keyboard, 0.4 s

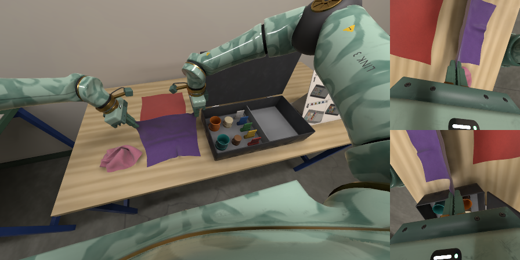R 6 437 395, 1 100 0, -21 0 98, 2. L -255 444 338, 33 94 7, 22 0 -98, 2. Base. Head -14 55. Camera 605, 0 82 57, 100 0 0

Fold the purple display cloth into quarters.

R> a5 f20 w24 x2 L> a5 f21 w23 x2
